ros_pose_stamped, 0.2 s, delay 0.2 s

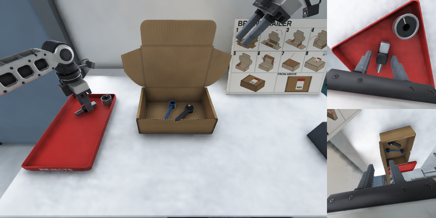R 581 -241 1060, 0 50 -87, -100 0 0, 38. L 533 307 828, -1 0 -100, -65 -76 1, 49. Base. Head 0 45. Camera 121 0 1220, 70 0 -71, 0 -100 0
right_pose: {position: {x: 0.5814, y: -0.2415, z: 1.0600}, orientation: {x: -0.682, y: 0.684, z: 0.182, w: 0.184}}
right_gripper: {position: 0.0383}
left_pose: {position: {x: 0.5333, y: 0.3068, z: 0.8278}, orientation: {x: 0.938, y: -0.347, z: -0.003, w: 0.003}}
left_gripper: {position: 0.0487}
base: {forward: 0.0000, left: 0.0000, turn_left: 0.000}
head: {pan: 0.002, tilt: 0.789}

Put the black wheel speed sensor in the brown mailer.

left_pose: {position: {x: 0.5334, y: 0.3070, z: 0.8206}, orientation: {x: 0.939, y: -0.345, z: -0.002, w: 0.003}}
base: {forward: 0.0001, left: 0.0000, turn_left: 0.000}
